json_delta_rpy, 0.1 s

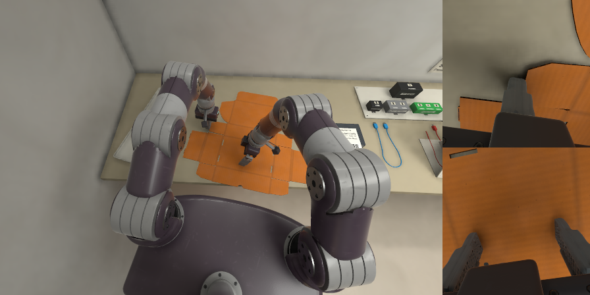R 433 4 18, 0 26 -97, 100 -1 0, 93. L 541 197 19, -1 0 -100, 0 -100 0, 0. Base. Camera 6 16 825, 47 10 -88, 22 -98 0

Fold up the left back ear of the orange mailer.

{"right": {"grip": 1.00}, "left": {"position": {"x": -0.2, "y": -3.2, "z": 8.8}, "rotation": {"roll": -2.3, "pitch": 0.2, "yaw": 0.0}}}
